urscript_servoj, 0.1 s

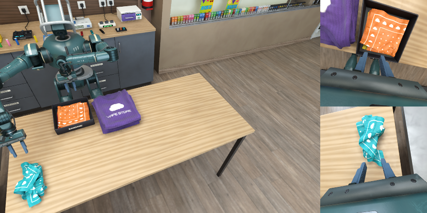R joints 94 46 -101 61 -89 56 12, 674 -375 131, 48 4 -88, 7 -100 -1, 42. L joints 107 8 -89 109 101 -89 100, 333 -44 204, 11 0 -99, -2 -100 0, 35. Torso joints 353. Base. Camera 1474 17 1102, -61 34 -72, 43 90 6
servoj([1.6376, 0.7988, -1.7555, 1.0562, -1.5569, 0.9828, 0.2105]) # right
rq_move(157) # right
servoj([1.8645, 0.1472, -1.5597, 1.9073, 1.7548, -1.5463, 1.7436]) # left
rq_move(174) # left
set_torso([0.353])
set_base([0.000, 0.000, 0.0000])

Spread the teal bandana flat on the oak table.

servoj([1.5736, 0.7849, -1.7259, 0.9755, -1.5045, 0.9411, 0.0427]) # right
